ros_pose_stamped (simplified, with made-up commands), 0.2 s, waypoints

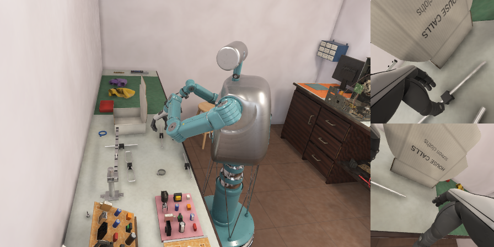R 492 -282 103, 0 0 -100, 100 0 0, 96, tips 15 -12 123, 21 106 124, 4 106 125. L 495 -45 69, -14 -4 -99, -93 -35 14, 43, tips 15 -17 125, 21 -75 126, 4 -76 125. Base. Camera 21 1313 886, 20 -86 -47, -96 -27 9
right_pose: {position: {x: 0.4918, y: -0.2824, z: 0.1031}, orientation: {x: 0.707, y: 0.707, z: 0.001, w: 0.000}}
right_gripper: {position: 0.0960}
right_thumb: {thumb_x: 0.0150, thumb_y: -0.0120, thumb_z: 0.1231}
right_index: {index_x: 0.0212, index_y: 0.1056, index_z: 0.1243}
right_middle: {middle_x: 0.0040, middle_y: 0.1063, middle_z: 0.1253}
left_pose: {position: {x: 0.4953, y: -0.0449, z: 0.0695}, orientation: {x: 0.820, y: -0.568, z: -0.045, w: 0.057}}
left_gripper: {position: 0.0434}
left_thumb: {thumb_x: 0.0153, thumb_y: -0.0173, thumb_z: 0.1245}
left_index: {index_x: 0.0210, index_y: -0.0753, index_z: 0.1257}
left_middle: {middle_x: 0.0042, middle_y: -0.0761, middle_z: 0.1254}
base: {forward: 0.0000, left: 0.0000, turn_left: 0.000}

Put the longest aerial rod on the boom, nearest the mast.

right_pose: {position: {x: 0.4919, y: -0.2820, z: 0.1031}, orientation: {x: 0.707, y: 0.707, z: 0.001, w: 0.000}}
left_pose: {position: {x: 0.4941, y: -0.0558, z: 0.0645}, orientation: {x: 0.827, y: -0.557, z: -0.043, w: 0.064}}
left_gripper: {position: 0.0336}
left_thumb: {thumb_x: 0.0153, thumb_y: -0.0193, thumb_z: 0.1245}
left_index: {index_x: 0.0210, index_y: -0.0733, index_z: 0.1257}
left_middle: {middle_x: 0.0042, middle_y: -0.0731, middle_z: 0.1254}
base: {forward: -0.0001, left: -0.0002, turn_left: 0.000}
